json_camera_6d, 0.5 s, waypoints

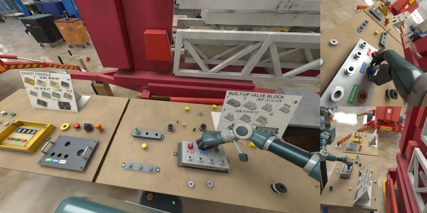R 250 231 605, -3 66 75, -98 -17 11, 27, tips 14 25 124, 24 69 126, 5 66 125, -10 43 56, -22 42 51. Base. Camera 698, 0 -66 -76
{"arm": {"position": [0.250, 0.231, 0.605], "rotation": [-0.199, 0.736, -0.647, -0.979, -0.172, 0.105], "gripper": 0.027, "thumb": [0.014, 0.025, 0.124], "index": [0.024, 0.069, 0.126], "middle": [0.005, 0.066, 0.125], "ring": [-0.010, 0.043, 0.056], "little": [-0.022, 0.042, 0.051]}, "base": [0.000, 0.000, 0.000]}

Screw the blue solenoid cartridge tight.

{"arm": {"position": [0.249, 0.230, 0.605], "rotation": [0.765, 0.482, -0.427, -0.643, 0.557, -0.525], "gripper": 0.037, "thumb": [0.015, 0.021, 0.124], "index": [0.024, 0.072, 0.126], "middle": [0.006, 0.073, 0.125], "ring": [-0.010, 0.040, 0.064], "little": [-0.022, 0.040, 0.057]}, "base": [0.000, 0.000, 0.000]}
